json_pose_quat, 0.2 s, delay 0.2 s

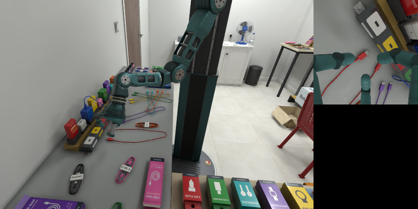R 464 -361 82, 6 -42 -91, -84 -51 17, 44, tips 0 -30 138, 26 15 137, -26 15 137. Base. Camera 958 8 580, -82 -23 -53, -28 96 1
{"arm": {"position": [0.464, -0.361, 0.082], "rotation": [0.173, 0.858, -0.465, 0.132], "gripper": 0.044, "thumb": [0.000, -0.030, 0.138], "index": [0.026, 0.015, 0.137], "middle": [-0.026, 0.015, 0.137]}, "base": [0.000, 0.000, 0.000]}

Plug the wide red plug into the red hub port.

{"arm": {"position": [0.447, -0.361, 0.033], "rotation": [0.214, 0.844, -0.476, 0.127], "gripper": 0.027, "thumb": [0.000, -0.024, 0.137], "index": [0.018, 0.010, 0.137], "middle": [-0.018, 0.010, 0.137]}}
